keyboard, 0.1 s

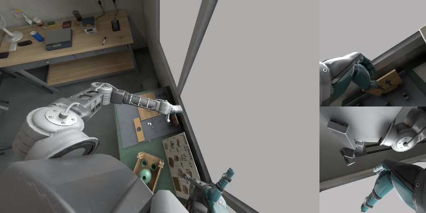R 181 307 -103, 33 -72 62, -31 -70 -65, 96, tips 15 -12 123, 21 106 124, 4 106 125, -13 107 122. L 128 813 249, 1 100 0, -95 1 -30, 22, tips 15 -29 124, 24 -65 125, 6 -65 125, -10 -40 66. Base. Head 45 69. Camera 1013, 0 93 36, 100 0 0

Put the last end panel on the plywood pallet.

L> f8 e1
